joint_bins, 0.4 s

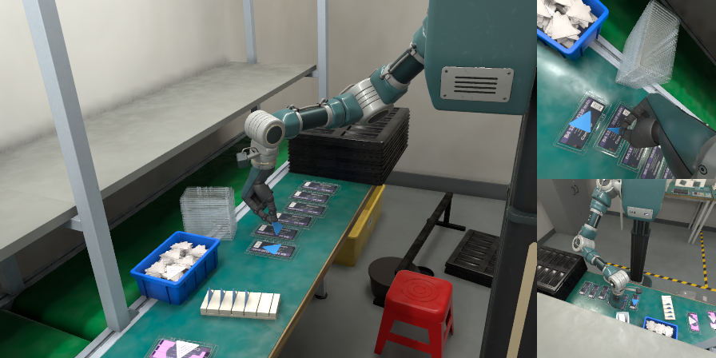R joints 42 18 -67 91 38 -92 63, 447 26 44, -50 -1 -87, 86 -5 -50, 0, tips 15 42 124, 16 54 125, 7 44 65, -10 41 58, -22 41 52. Torso joints 753. Base. Camera 9 900 598, 41 -81 -42, -90 -42 -6

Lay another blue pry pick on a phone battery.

127 128 128 127 127 129 128 0 128 128 128 128 128 128 128 128 128 128 128 128 128 128 128 128 128 128 128
